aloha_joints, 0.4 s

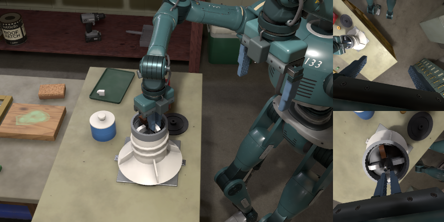R joints 108 23 -106 77 -71 86 132, 531 -110 195, 0 1 -100, -99 -16 0, 10. L joints 152 9 -146 43 156 -115 17, 462 198 532, 0 0 -100, 0 100 0, 110. Torso joints 405. Base. Camera 924 592 1002, -38 -62 -68, -86 51 1
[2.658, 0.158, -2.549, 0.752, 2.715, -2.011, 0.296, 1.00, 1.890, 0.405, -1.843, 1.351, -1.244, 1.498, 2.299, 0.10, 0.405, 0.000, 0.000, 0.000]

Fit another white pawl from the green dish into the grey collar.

[2.658, 0.158, -2.549, 0.754, 2.715, -2.010, 0.297, 1.00, 1.873, 0.406, -1.853, 1.358, -1.256, 1.475, 2.303, 0.00, 0.406, 0.000, 0.000, 0.000]
